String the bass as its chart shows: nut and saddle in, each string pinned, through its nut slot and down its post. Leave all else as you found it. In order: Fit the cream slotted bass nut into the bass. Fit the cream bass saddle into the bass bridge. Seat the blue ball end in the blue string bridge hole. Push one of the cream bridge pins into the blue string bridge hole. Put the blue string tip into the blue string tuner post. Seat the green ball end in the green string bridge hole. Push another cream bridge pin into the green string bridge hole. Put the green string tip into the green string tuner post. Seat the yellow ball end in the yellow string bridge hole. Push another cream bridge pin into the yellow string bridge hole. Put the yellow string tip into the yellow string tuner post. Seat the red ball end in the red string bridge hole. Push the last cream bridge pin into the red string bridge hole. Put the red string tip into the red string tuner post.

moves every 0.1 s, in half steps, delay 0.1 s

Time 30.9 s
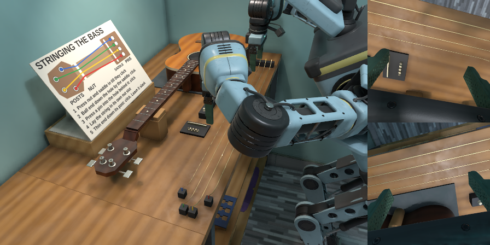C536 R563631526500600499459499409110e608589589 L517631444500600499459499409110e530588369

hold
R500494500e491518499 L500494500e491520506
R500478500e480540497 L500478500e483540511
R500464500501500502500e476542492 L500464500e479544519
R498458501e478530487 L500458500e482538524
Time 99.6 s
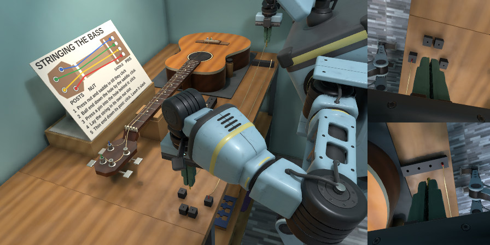C536 R590634596501600504591500460003e664599595 L494635379499600499409500541002e547598326

R438446524e434462519 L432446520e464496519
R423464529498500501500e428460516 L419464526e431484547
R416478532e424460513 L412478529e429484552
R417488534 L410486530500500500500e435484554
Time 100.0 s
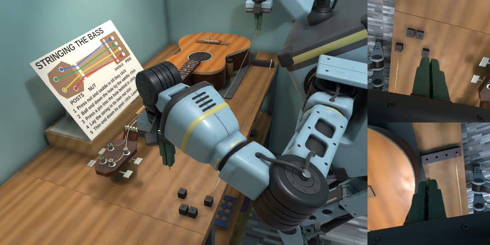C536 R575620602502600502591499459003e645589600 L477622384500600499409500541002e529594337

R415490535 L411490528e440480556
R414492533499500503500 L411492528
R414492533 L410492528
R414492533 L410492528
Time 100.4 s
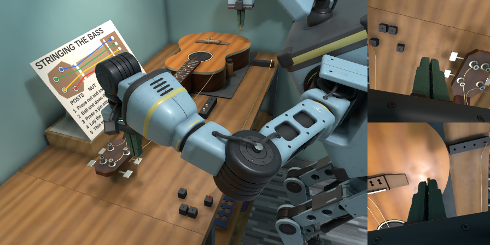C536 R555618609501600501591500459003e627583600 L458619390501600500409501541002e516590351

R414492533500500500500 L410492528501500502500
R416496532 L411496528
R424512531501500502500 L419512524
R437532527e432500481 L430530521
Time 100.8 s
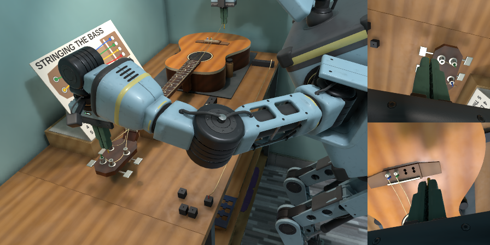C536 R537616616501600500591499459003e607580595 L438618396501600501409500541002e505587370

R460546518499500503500 L453544513
R482550508 L476550505
R496542502 L493544499
R500530500 L499532498
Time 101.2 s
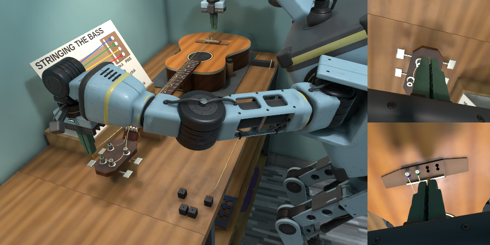C536 R529626619500600500591500459003e602583594 L430627399500600500409500541002e502590376

R500516500 L500516500
hold
R501500502 L500500500
hold
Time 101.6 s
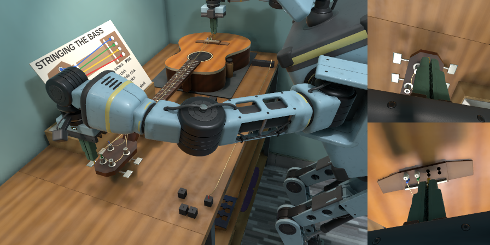C536 R529629619500600500591500459003e602584595 L430630399500600500409500541002e502591375

hold
hold
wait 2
R500510500
R500520500
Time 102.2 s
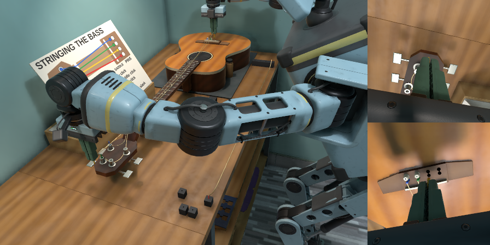C536 R529629619500600500591500459003e602584595 L430630399500600500409500541002e502591375

R500524500
R500524500
R500524500
R500526500
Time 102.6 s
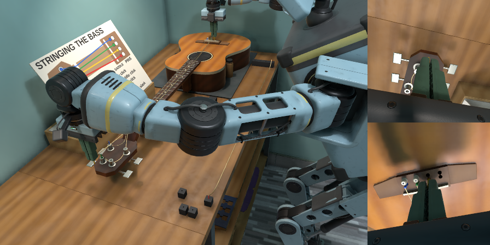C536 R529634619500600500591500459003e603587595 L430630399500600500409500541002e502591375

R500530500
R500526500
R500524500
hold
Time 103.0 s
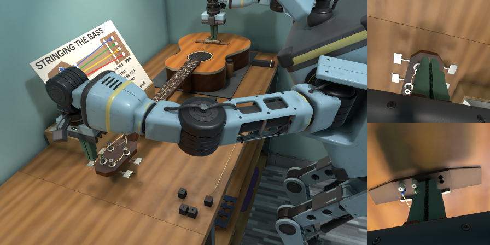C536 R529638619500600500591501459003e603588596 L430630399500600500409500541002e502591375

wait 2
R501506502
R501500502499500498510
R500500500499500498507
R498496501
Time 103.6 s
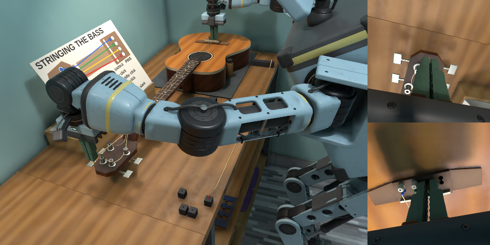C536 R529638619500600500591500459011e603588596 L430630399500600500409500541002e502591375

R498482501
R497466495
R494462472
R491470447
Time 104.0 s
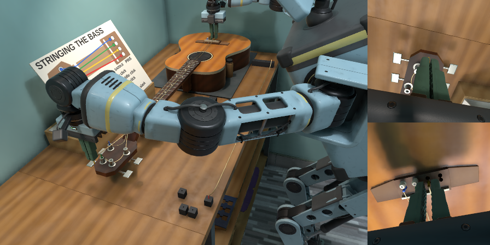C536 R529633618500600500591500459009e603586595 L430630399500600500409500541002e502591375

R486482423
R485496406500500500513e504488498
R486502397
R484502393
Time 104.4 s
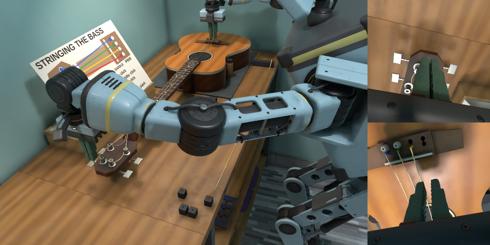C536 R526630599500600500591500459018e603584595 L430630399500600500409500541002e502591375

R482502394
R482502394500500500500
R483502396
R483502396e464484479
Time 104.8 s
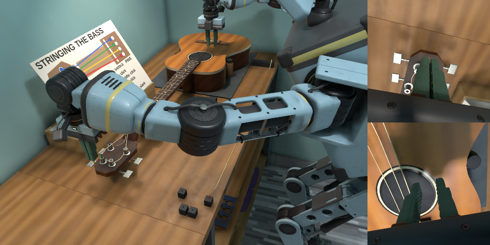C536 R523630576500600501591500459022e597583592 L430630399500600500409500541002e502591375

R483502396
R482500394
R480502395
R481502396
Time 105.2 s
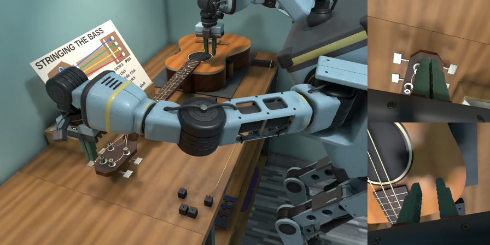C536 R519631552500600500591500459022e587580585 L430630399500600500409500541002e502591375

R483502396
R483502396
R483502396
R482502394
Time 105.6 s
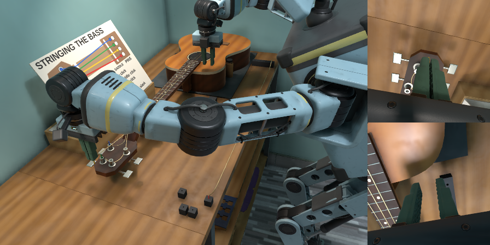C536 R515631529501600500591500459022e574578575 L430630399500600500409500541002e502591375

R483504396e450488439
R483512400
R486542421
R491572447
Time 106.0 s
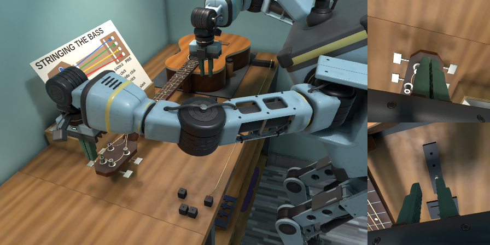C536 R512634506500600500591500459022e564578561 L430630399500600500409500541002e502591375

R495580476
R499574494
R503556501
R503538501
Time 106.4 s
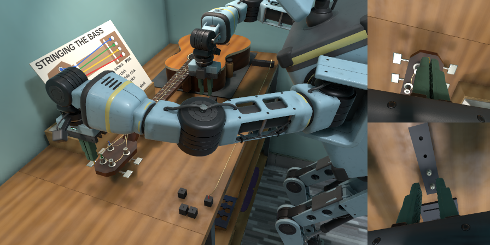C536 R511649501501600500591499459022e561585560 L430630399500600500409500541002e502591375

R500518500
hold
hold
R500514500500500500496
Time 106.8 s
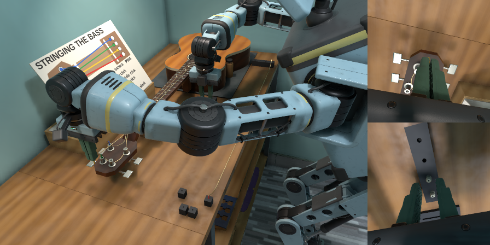C536 R511654501500600500591500459022e560588560 L430630399500600500409500541002e502591375

R500528500
R500530500
R500524500
R500514500
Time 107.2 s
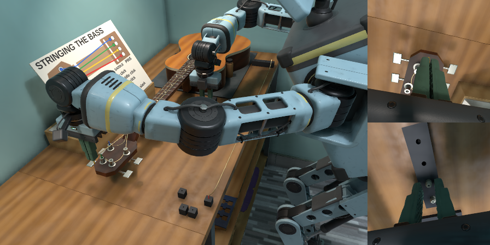C536 R511659501500600500591500459018e560591560 L430630399500600500409500541002e502591375

hold
R500500500
R500500500500500500482
hold
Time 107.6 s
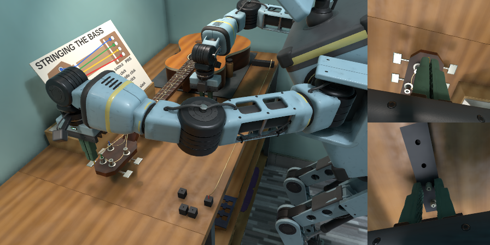C536 R511660501500600500591500459016e560591560 L430630399500600500409500541002e502591375

hold
hold
R500498500
R500486500
R500470500
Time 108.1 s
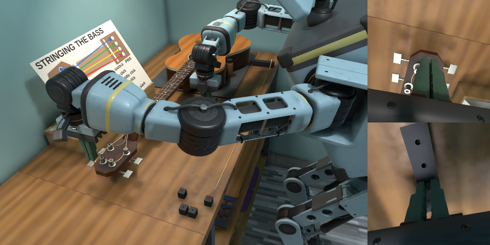C536 R511660501500600500591500459008e560590560 L430630399500600500409500541002e502591375

R500452500
R500436500
R501420502
R499408503
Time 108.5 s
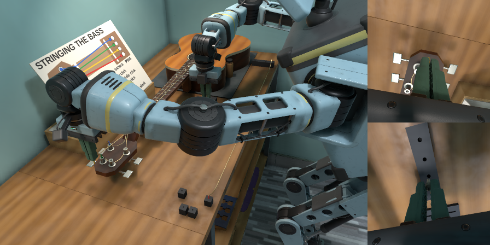C536 R511648501500600500591500459008e561584560 L430630399500600500409500541002e502591375

R501404513
R504412529
R510440559e536466534
R513468586
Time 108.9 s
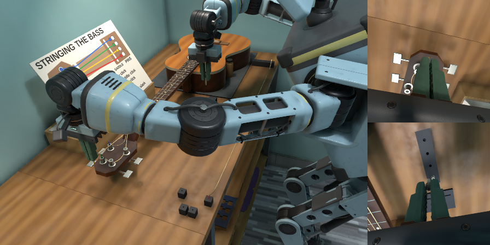C536 R512628506500600500591500459008e567574564 L430630399500600500409500541002e502591375

R517488600
R518498602
R518500602
R517498600
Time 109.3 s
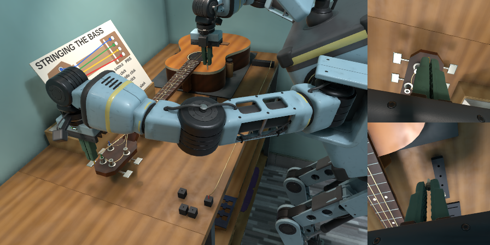C536 R515625525500600499591500459008e575575574 L430630399500600500409500541002e502591375

R517498600
R516498603
R516498603
R517498600
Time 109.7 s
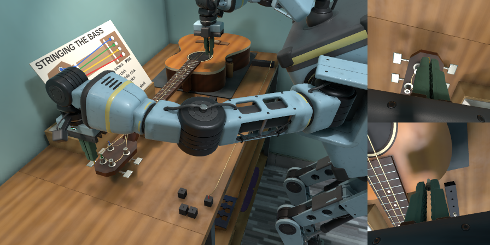C536 R519625551500600499591500459008e589578587 L430630399500600500409500541002e502591375

R517498600
R518498602e541506523
R516498603e537502518
R515498601
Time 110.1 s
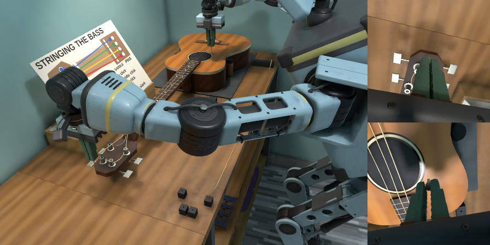C536 R523624574500600500591500459008e598580592 L430630399500600500409500541002e502591375

R517498600
R518498602
R516498603
R515498601
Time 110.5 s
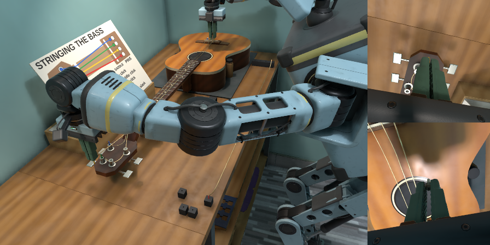C536 R526624596500600500591500459008e603582594 L430630399500600500409500541002e502591375

R515498594
R514500584
R510512564
R507522543
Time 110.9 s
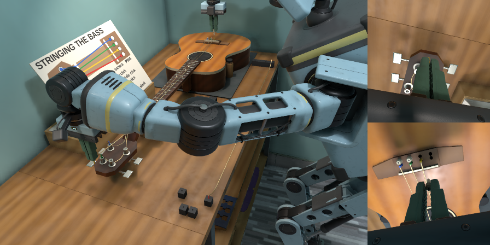C536 R529624616500600500591500459008e602584595 L430630399500600500409500541002e502591375

R503524521
R501520506500500500500
R500512500
hold
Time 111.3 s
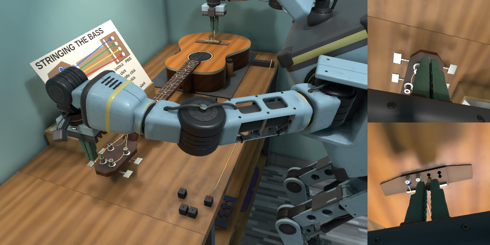C536 R530629621500600500591500459008e602585595 L430630399500600500409500541002e502591375

hold
R500510500
R500520500
R500524500
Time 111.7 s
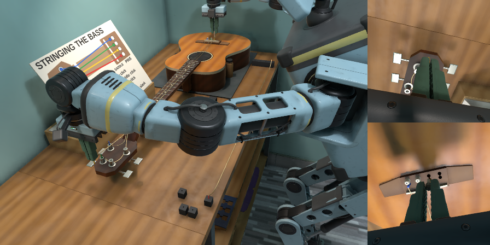C536 R530630620500600500591500459008e602586595 L430630399500600500409500541002e502591375

R500524500
R500526500
R500526500e503504501
R500530500
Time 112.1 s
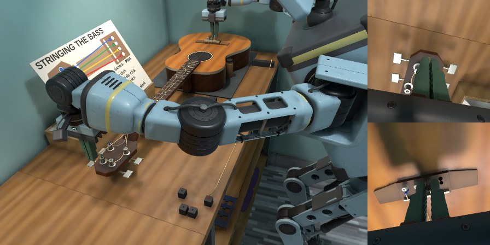C536 R530635620500600500591500459008e603588596 L430630399500600500409500541002e502591375

R500526500
R500526500
hold
hold
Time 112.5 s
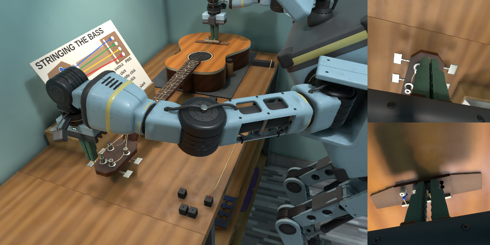C536 R530638620499600500591501459008e603588596 L430630399500600500409500541002e502591375

R500508500
R500500500499500498510 L499502503
R498498501499500498503 L499510503
L502518504
R496496502 L503522507
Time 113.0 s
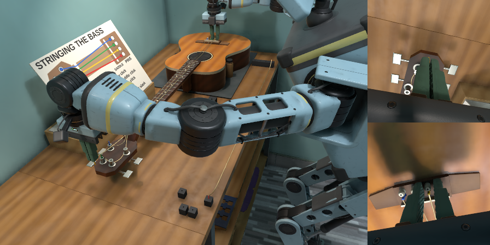C536 R530637620501600500591499459011e603588596 L430632399500600500409500541002e502592375

R499492498 L505522511
L507514515
L509506520
L511502524
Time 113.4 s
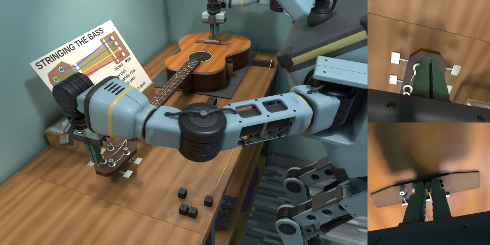C536 R530637620501600500591499459011e603588596 L432635403500600500409500541002e502594373

L513500523
L515500519
L518500516
L519500513
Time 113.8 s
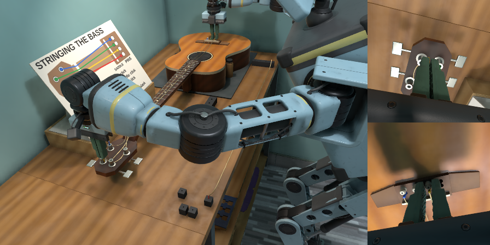C536 R530637620501600500591499459011e603588596 L434635407499600500409500541002e502594373

L518502511e507496486
L511510506
L503516503
L501522502
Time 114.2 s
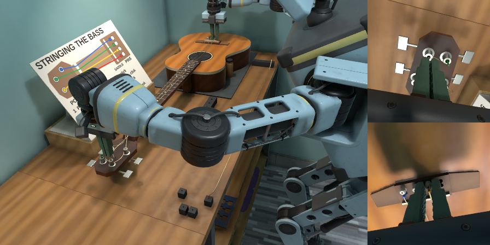C536 R530636620501600500591499459011e603588596 L438637409500600500409500541002e504595370

L500522500
L499524498
L499524498
L499522498
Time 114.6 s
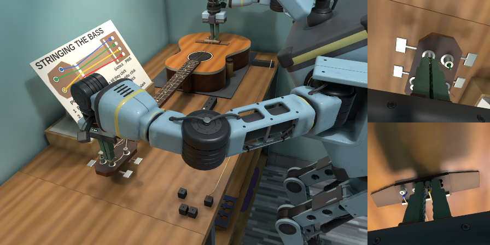C536 R530636620500600500591500459011e603588596 L438640409499600500409499541002e504596369

L500514500
hold
hold
R498484501 L499506498
R504468498 L499500498499500498510
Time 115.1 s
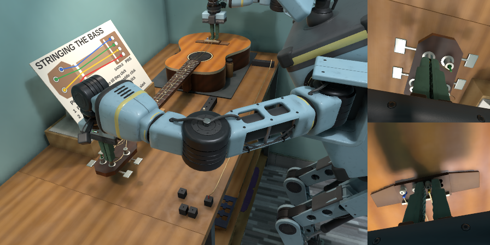C536 R530635620500600500591500459011e603587595 L438641409499600500409499541002e504596369

R525464488
R554472478500500500507 L500496500
R578486469 L503480501
R593498462500500500500 L506468499500500500508
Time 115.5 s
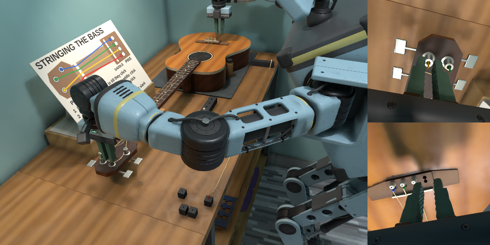C536 R541629616500600500591500459018e615586599 L438639409500600500409500541012e504596370

R600504459502500499500 L526466495
R602504458 L551472487
R602504458 L578488477
R602504458499500498500 L596502474
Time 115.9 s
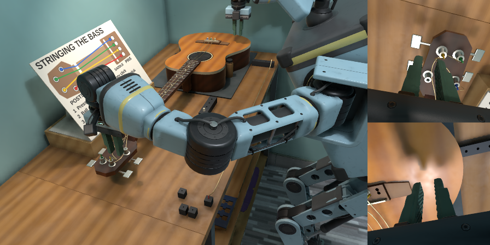C536 R560630608500600502591501459018e633590601 L446634407500600500409500541020e506594364

R600504459 L602512473
R600504459501500497500 L601518471
R600506459 L600524467
R595514458 L599530466499500498500
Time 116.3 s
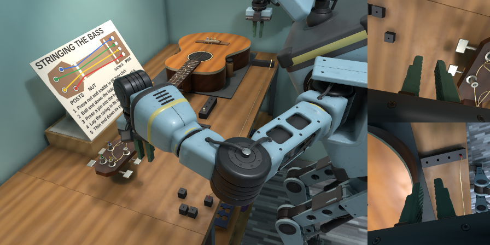C536 R585631598501600503591501459018e659597597 L471637400499600500409499541020e522598343

R575542468499500498500 L597534466
R552570478501500497500e556534472 L595536467e539502469
R526580490e535528480 L592536466500500500500e578502449
R507574497 L592534465e585502450
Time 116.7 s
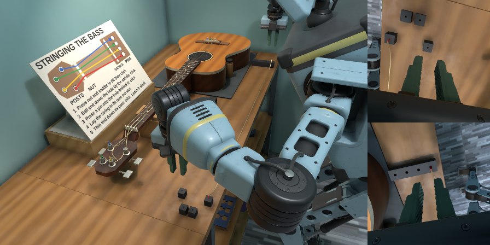C536 R597642593502600504591500459018e671603592 L489644393500600498409500541020e533599334

R502556499502500499500 L579536470500500500500e573502462
R500540500 L560538477e555502477
R498520501 L535536486
L515530493499500498500
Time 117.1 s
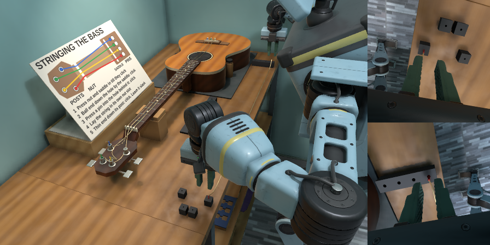C536 R597653593502600505591500459018e673604590 L505653387499600499409499541020e551599325

L504518498
hold
hold
hold
R500508500500500500497 L500508500500500500496
